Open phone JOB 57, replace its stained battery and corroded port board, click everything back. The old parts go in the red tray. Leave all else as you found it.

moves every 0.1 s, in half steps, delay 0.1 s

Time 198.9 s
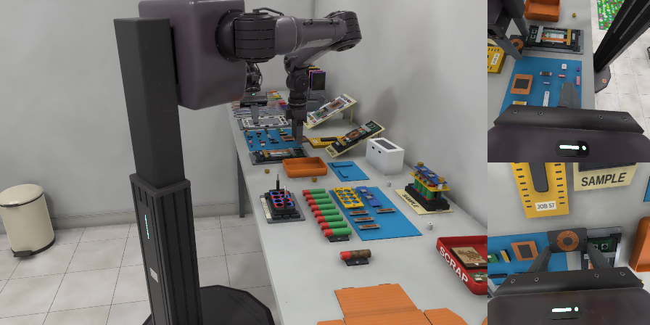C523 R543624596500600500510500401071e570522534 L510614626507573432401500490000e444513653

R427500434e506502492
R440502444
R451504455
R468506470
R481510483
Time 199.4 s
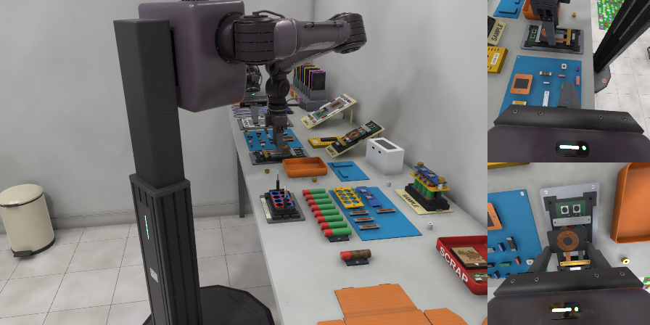C523 R526625582500600500510500401071e571524533 L510614626507573432401500490000e444514653

R493508492
R498508496
hold
R500502497
hold
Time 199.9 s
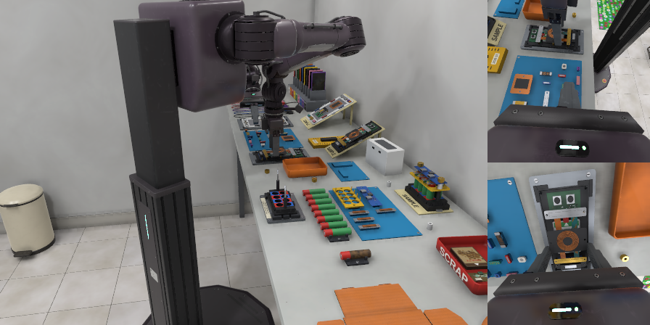C523 R525627581500600500510500401071e571525533 L510614626507573432401500490000e444514653

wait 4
R500500497
R500502497500502500500
R500504497
R502506497
R501506498
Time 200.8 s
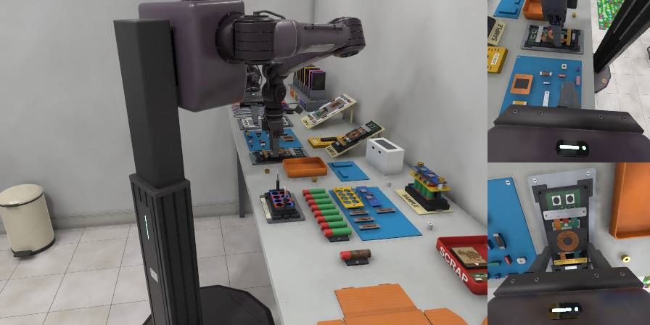C523 R525628581500600500509500400071e571526533 L510614626507573432401500490000e444514653

R500504497
R500502497
hold
R500500497
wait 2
R500500497500502500512
hold
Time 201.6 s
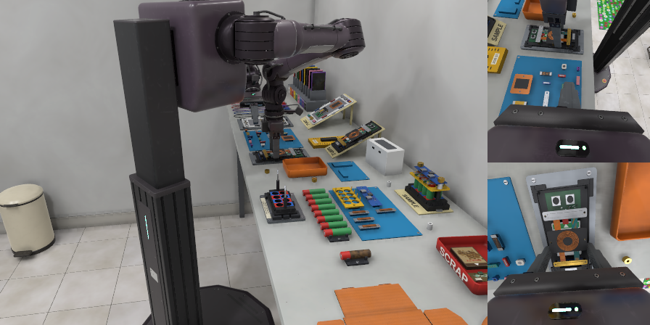C523 R525629581500600500509500400071e570527533 L510614626507573432401500490000e444514653

hold
hold
hold
hold
R500496497
R500494497
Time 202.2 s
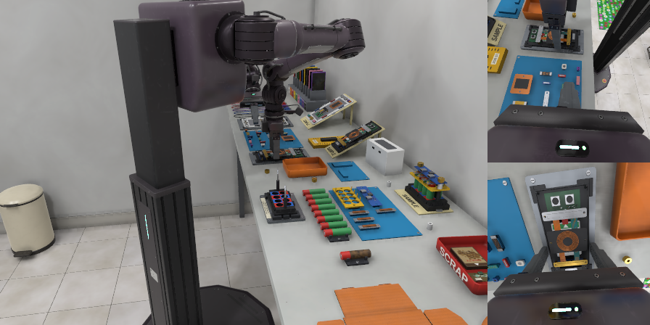C523 R525629580500600500508500400083e570527533 L510614626507573432401500490000e444514653

R500490497
R500488497
R500486497
R500486497
R500488497
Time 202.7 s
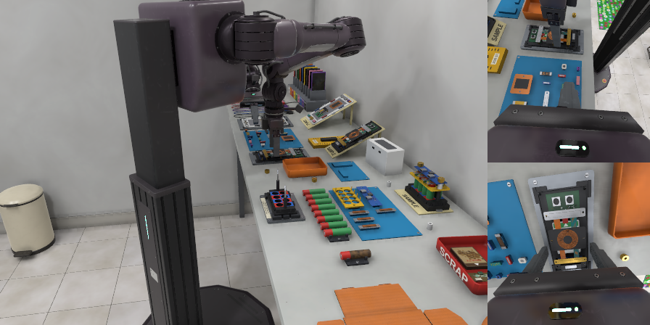C523 R525626580500600500508500400083e571525533 L510614626507573432401500490000e444514653

R498492499
hold
R500498497
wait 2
R500498497500500500460
R500498497500500500460
R498498499502500501460
